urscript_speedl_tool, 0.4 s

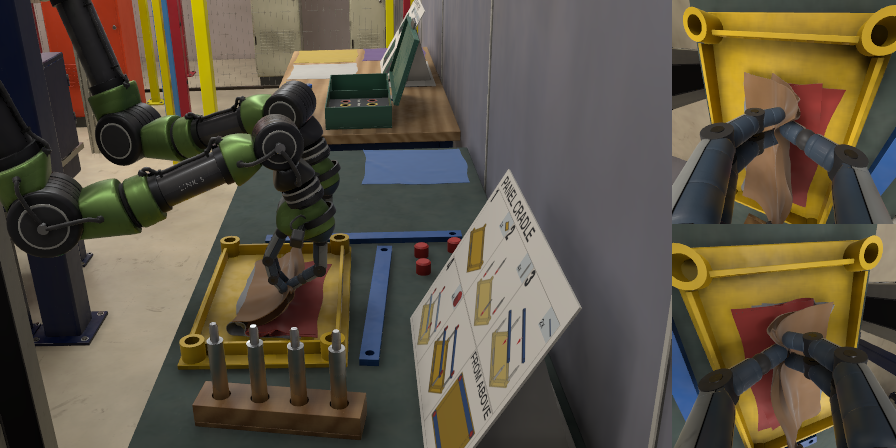R -99 573 1080, -30 95 1, -95 -30 4, 0, tips 0 -6 142, 12 7 144, -12 7 144. L -92 573 1276, -30 95 1, 95 30 -4, 0, tips 0 5 141, 12 -7 144, -12 -7 144. Base. Camera 668, -2 40 92, 100 4 0

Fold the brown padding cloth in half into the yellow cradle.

speedl(in_tool([-0.001, -0.068, 0.037, -0.13, 0.00, 0.00]), a=5) # right
rq_move(255) # right
set_thumb([0.000, 0.000, 0.000]) # right
set_index([0.000, 0.000, 0.000]) # right
set_middle([0.000, 0.000, 0.000]) # right
speedl(in_tool([0.001, 0.067, 0.034, 0.12, 0.00, 0.00]), a=5) # left
rq_move(255) # left
set_thumb([0.000, 0.000, 0.000]) # left
set_index([0.000, 0.000, 0.000]) # left
set_middle([0.000, 0.000, 0.000]) # left
set_base([0.000, 0.000, 0.000])
